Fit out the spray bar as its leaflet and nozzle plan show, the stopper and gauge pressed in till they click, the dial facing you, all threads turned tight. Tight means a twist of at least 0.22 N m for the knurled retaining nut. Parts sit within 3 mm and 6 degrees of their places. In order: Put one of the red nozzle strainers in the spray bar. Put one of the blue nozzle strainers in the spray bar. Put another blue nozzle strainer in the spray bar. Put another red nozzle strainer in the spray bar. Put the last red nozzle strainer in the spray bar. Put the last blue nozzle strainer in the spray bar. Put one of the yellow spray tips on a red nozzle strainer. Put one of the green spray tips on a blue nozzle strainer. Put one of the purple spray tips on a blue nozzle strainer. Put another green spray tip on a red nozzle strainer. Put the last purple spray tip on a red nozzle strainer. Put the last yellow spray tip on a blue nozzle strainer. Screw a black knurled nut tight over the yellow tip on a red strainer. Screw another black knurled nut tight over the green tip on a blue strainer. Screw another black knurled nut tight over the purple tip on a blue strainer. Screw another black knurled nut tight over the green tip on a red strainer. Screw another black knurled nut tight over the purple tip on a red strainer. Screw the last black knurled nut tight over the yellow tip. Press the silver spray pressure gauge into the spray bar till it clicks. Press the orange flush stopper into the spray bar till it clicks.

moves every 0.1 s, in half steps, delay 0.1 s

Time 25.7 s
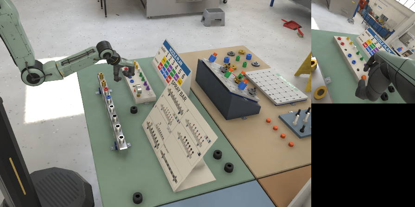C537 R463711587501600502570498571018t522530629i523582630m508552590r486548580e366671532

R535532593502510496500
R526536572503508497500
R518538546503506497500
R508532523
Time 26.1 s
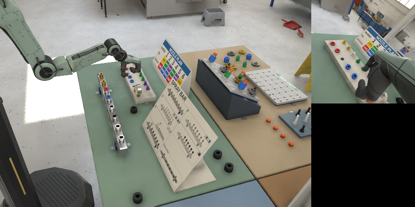C537 R470718606502600502575497566018t522530629i523582630m508552590r486548580e375669540

R503520508501502498500
R501512498
hold
hold
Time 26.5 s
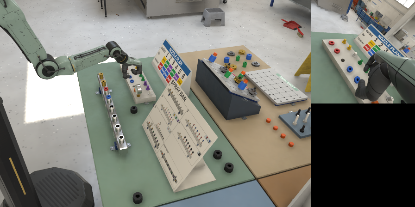C537 R472723609503600503576496565018t522530629i523582630m508552590r486548580e376669541

hold
R500500500
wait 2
R500512500
R500526500
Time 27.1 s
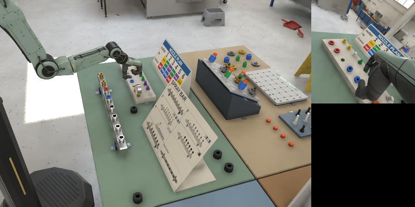C537 R472724609503600503576496565018t522530629i523582630m508552590r486548580e376669541

R500538500
R500540500t500502500i500498500
R500534500t500505500i500495500
R500524500
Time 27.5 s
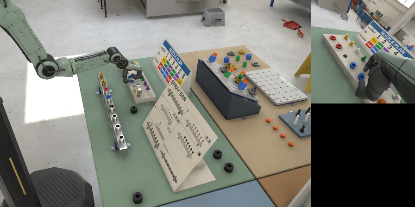C537 R472732609503600503576496565016t522531629i523581630m508552590r486548580e376668541

Ri501495500
R498506499i501495500
Rt500501500i501495500
Rt500502500i500495500
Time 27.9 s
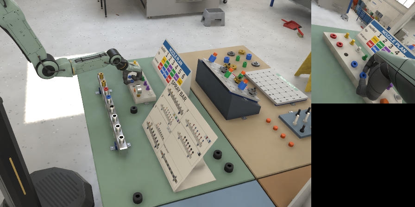C537 R472733609503600503576496565009t522535628i524575630m508552590r486548580e377668541

Rt500499500i500499500
Rt500503499i500497498m500500497r500500497
Rt501506498i501495497m500499496r500500496
hold
Rt501507498i501493497m500500496r500500497
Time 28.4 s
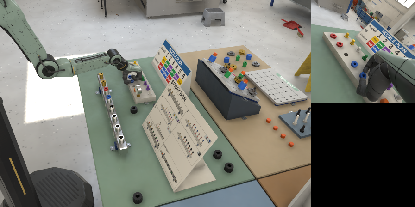C537 R472733609503600503576496565007t522536627i524573630m508552587r486548577e376668541

Rm500500496r500500497
Rm500500496r500500497
Rm500500496r500501497
Rm500500496r500501497
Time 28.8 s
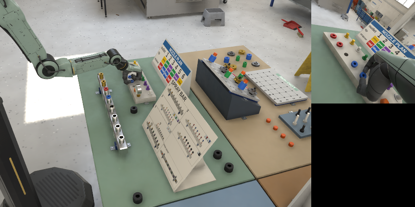C537 R472733609503600503576496565006t522537628i524573630m508552582r486548573e376668541

R500502500
R500492500i501492497m500501497r500501497
R500476500
R500458500
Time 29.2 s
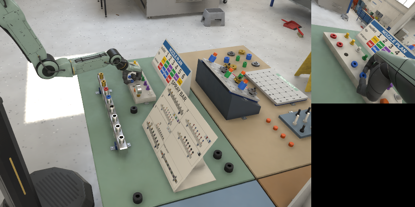C537 R472733609503600503576496565006t522537628i524573630m508552578r486550570e376668541

R497446492m500501499r500502499
R493444471
R487448447
R482456428
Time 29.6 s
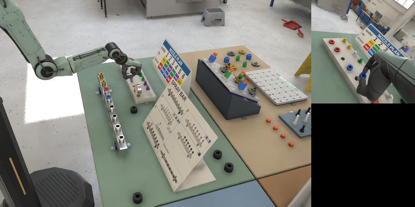C537 R471722607503600503576496565007t522537628i524573630m508554576r486552568e374669539

R480464414
R478470406
R478472406
R478474406498500504500
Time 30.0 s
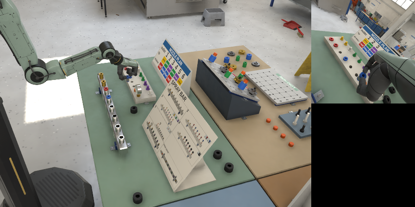C537 R467714591504600503576495565007t522537628i524573630m508554576r486552568e366671532

R479474405
R479476405
R476476406
R477476404
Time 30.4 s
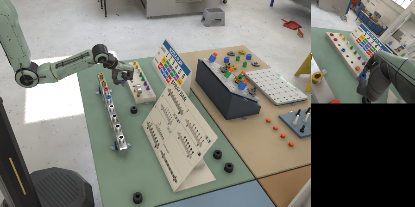C537 R462707568503600503576496565007t522537628i524573630m508554576r486552568e358672528

R477478404
R479478405
R479480405498500504500
R480486407
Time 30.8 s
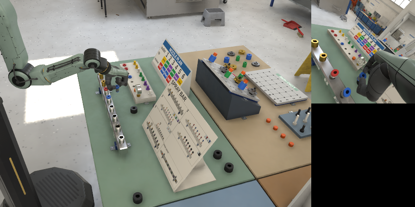C537 R457702547503600503576496565007t522537628i524573630m508554576r486552568e354673527

R482492414
R485506437
R491516459
R497518481
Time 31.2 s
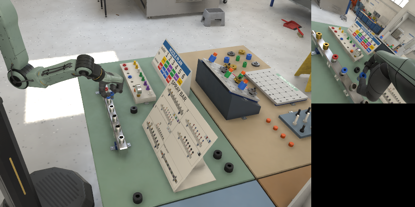C537 R453701529502600504576496564007t522537628i524573630m508554576r486552568e354673526

R500512494
hold
hold
hold
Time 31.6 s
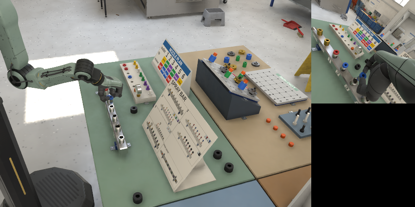C537 R453703527501600503576497565007t522537628i524573630m508554576r486552568e354673526

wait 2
R499512502
R497522501
R497524501
R500522500
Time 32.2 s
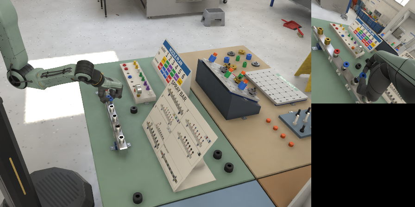C537 R452705527501600503576497565007t522537628i524573630m508554576r486552568e353673526

R500518500
R500514500
R500520500
R500526500
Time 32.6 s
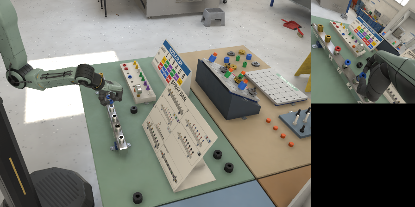C537 R452710527501600503576497565007t522537628i524573630m508554576r486552568e352673527

R500526500
R500522500
R500512500
hold
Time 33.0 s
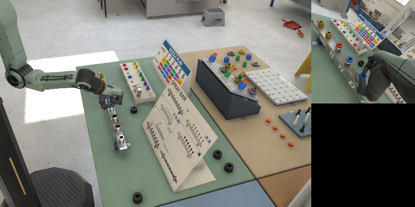C537 R452715527501600503576497565007t522537628i524573630m508554576r486552568e351673527

hold
R499500502500498500500t500503499i501496499
Rt501500500i500499500
R500500500t500499500i500501500
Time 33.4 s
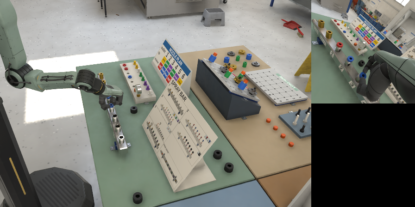C537 R452716527501600503576497565007t522537628i524573631m508554576r486552568e351673527

Rt500499500
R500500500t500499500i500501500
Rt500498500i500501500
Rt500494500i499505500m500500501r500500501
Rt500493501i499508499m500499506r500498505
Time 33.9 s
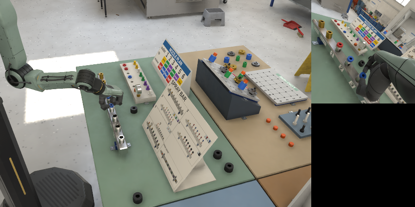C537 R452716527501600503576497565010t523535628i524575631m508554576r486552568e351673527

R500498500t499496500m500500507r500497508
R500488500t499500500i500503500m500500507r500497508
R501472503m500500507r500499506
R503464525t500501500m500499506r500500504
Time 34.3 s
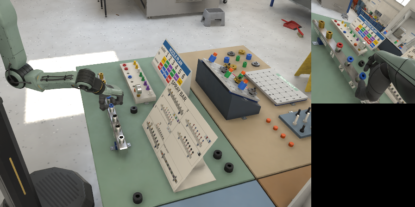C537 R452715527501600503576497565020t522529629i523583630m508553583r486549575e351673527

R503466555r500500502
R503474581
R504484599m500500501
R506494606500500500500
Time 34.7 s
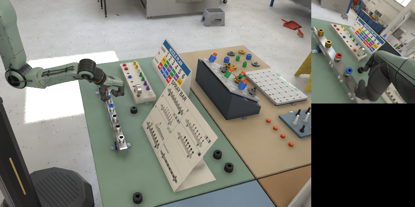C537 R453707538501600502576498565018t522530629i523583630m508552589r486549579e351673527

R507498607
R507500607
R507504607
R507506607
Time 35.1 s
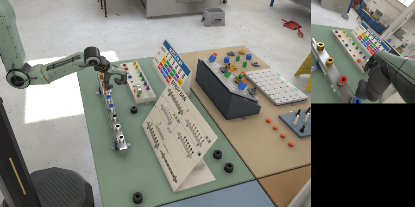C537 R454707561501600501576499565018t522530629i523582630m508552590r486549579e352673527

R507508607
R507510607
R507512607
R509512608
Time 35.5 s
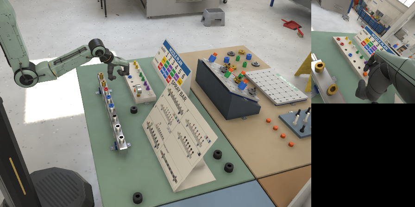C537 R456708585501600501576498565018t522530629i523582630m508552590r486549579e358672529

R509512608502500496500
R509514608
R507516607
R508518605
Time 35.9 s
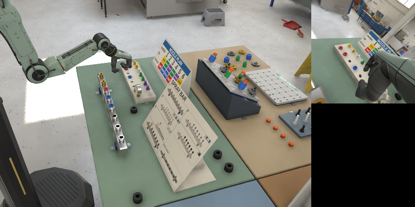C537 R457711609502600501576498565018t522530629i523582630m508552590r486549579e367671537

R510520606
R509522603
R509526599
R506530578503500497500
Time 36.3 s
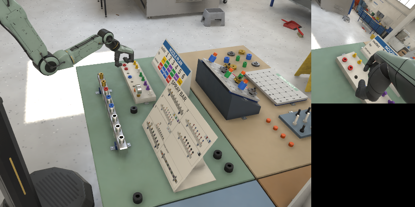C537 R459716632502600501576498565018t522530629i523582630m508552590r486549579e376667549

R504532552
R503526525
R503516508
R502508501
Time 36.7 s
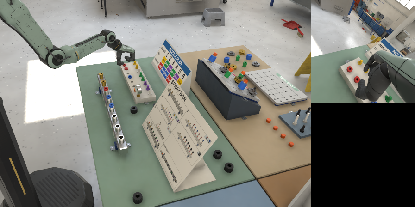C537 R460722645503600502576497565018t522530629i523582630m508552590r486549579e380664557

hold
hold
hold
hold
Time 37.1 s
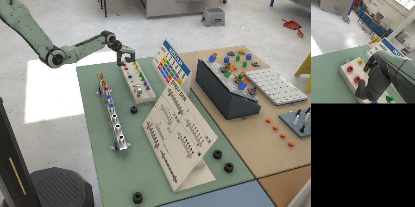C537 R460723645503600503576496565018t522530629i523582630m508552590r486549579e380664557

R503514499
R503526499
R501536498
R500540500t500502500i500498500
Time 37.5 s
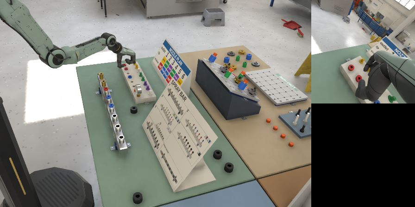C537 R460727645503600503576496565018t522530629i523582630m508552590r486549579e380664557

R500536500t500505500i500495500
R500522500
R500510500i500495500
Ri500495500
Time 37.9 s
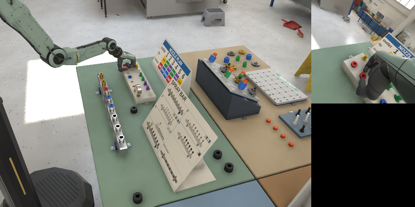C537 R460733645503600503576496565012t522534628i523578630m508552590r486549579e381663558

Rt500501500i500495500
Rt500502500i500495500
Rt500499500i500499500
R499506497t501503499i501497498m500500498r500500499
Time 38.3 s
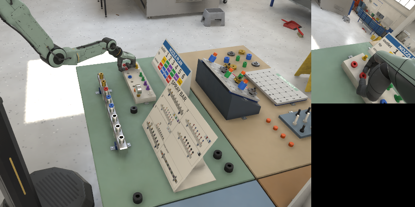C537 R460733645503600503576496565008t522535628i524573631m508552590r486549579e381663558

Rt501506498i501495497m500499496r500500496
Rt501507498i501494497
Rt501507498i501493497m500500496r500500496
Ri501492497m500500496r500500497
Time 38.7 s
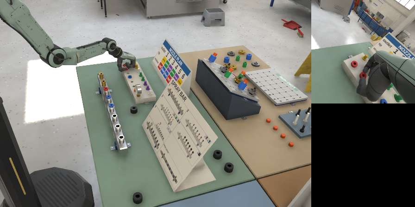C537 R460733645503600503576496565006t522537628i524573630m508551586r486549576e381663558

Rm500500496r500500497
Rm500500496r500501497
R498502499
R500490500m500500496r500501497
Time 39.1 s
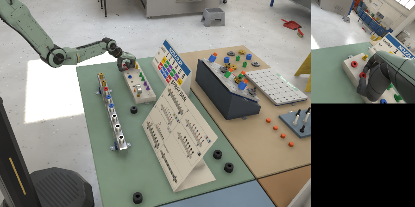C537 R460733645503600503576496565006t522537628i524573630m508552581r486549572e381663558

R500476500
R501458498m500501497r500501497
R499448491
R499448467
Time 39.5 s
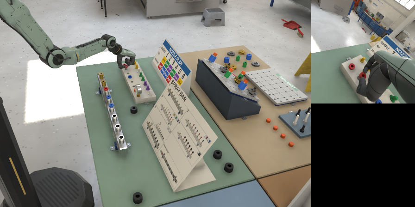C537 R460727645503600503576496565007t523537628i524573630m508552577r486550568e380664557

R499456439499500502500m500501499r500501499
R498464417
R499470404
R499476398
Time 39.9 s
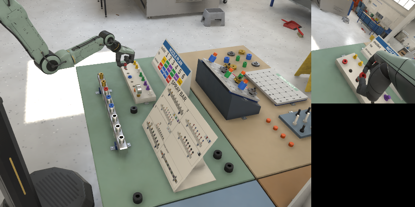C537 R460717630503600503576496565007t523537628i524573630m508554576r486551567e376667549

R497478397
R497480397
R499482398
R499482398
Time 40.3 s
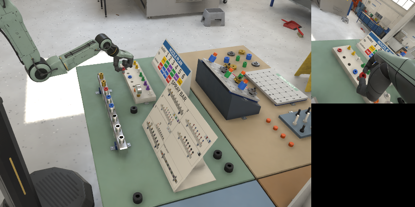C537 R460712608503600504576495565007t523537628i524573630m508554576r486552567e368671538

R500482396
R498482395
R497484397
R499484398
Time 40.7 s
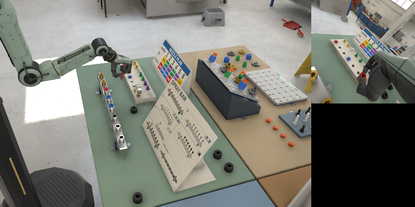C537 R459708585503600504576495565007t523537628i524573630m508554576r486552567e361672530

R499484398
R500484396498500504500
R500484396
R500486396
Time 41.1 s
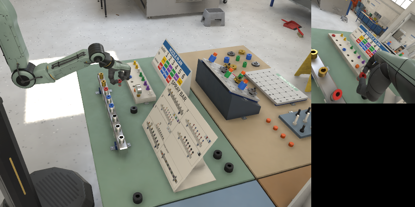C537 R459704563502600504576496565007t523537628i524573630m508554576r486552567e356672527

R498486395
R498486395
R500488396
R500490396
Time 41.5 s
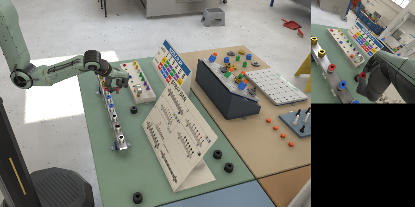C537 R459701540502600504576496565007t523537628i524573630m508554576r486552567e357672526

R498492395
R499498398
R501504405
R500512428
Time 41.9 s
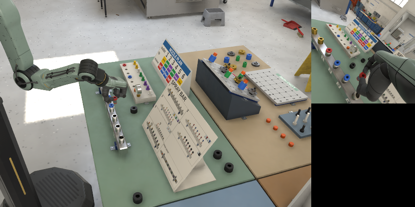C537 R458699518502600504576496565007t523537628i524573630m508554576r486552567e362672523

R500518452
R499518476
R501512492
hold
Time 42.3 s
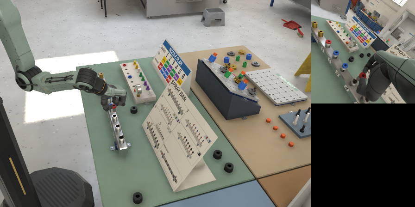C537 R458703509502600504576497565007t523537628i524573630m508554576r486552567e364672520

R500502500
hold
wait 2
R499510502497500501500
R497522501496500500500
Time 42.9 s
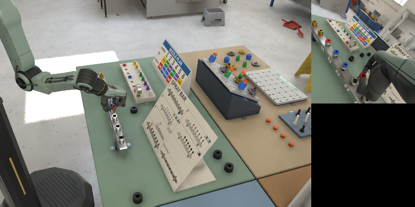C537 R458703509501600503576497565007t523537628i524573630m508554576r486552567e364672520

R497524501
R499522502
R499518502
R500514500
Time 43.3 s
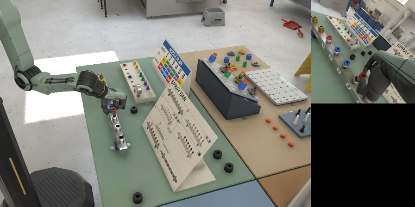C537 R458708509501600501576498565007t523537628i524573630m508554576r486552567e363672521

R500518500
R500526500
R500526500
R500520500
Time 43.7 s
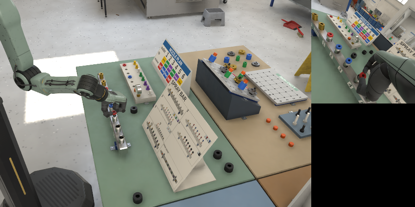C537 R458713509501600501576498565007t523537628i524573630m508554576r486552567e362672522

R498512499
R500504500
hold
hold
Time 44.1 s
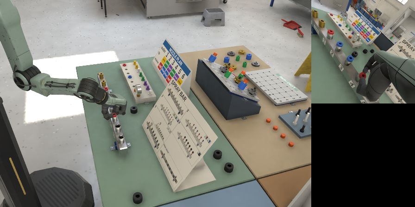C537 R458716509501600501576498565007t523537628i524573630m508554576r486552567e361672522

Rt500504499i501496499
Rt500500499i500499500
R500498500t500499500i500501500
Rt500499500
